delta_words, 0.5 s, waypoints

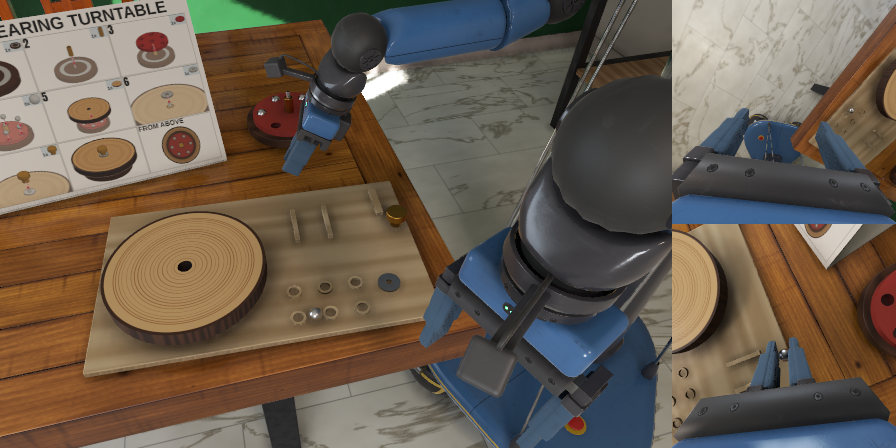R -73 506 655, -45 89 1, 3 0 100, 17. L 114 373 203, -13 99 2, -62 -10 78, 94. Base. Camera 584, -1 70 71, 100 1 0

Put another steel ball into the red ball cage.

R away 120 cw 19 tipright 1 close 3 L right 1 up 1 B500500500
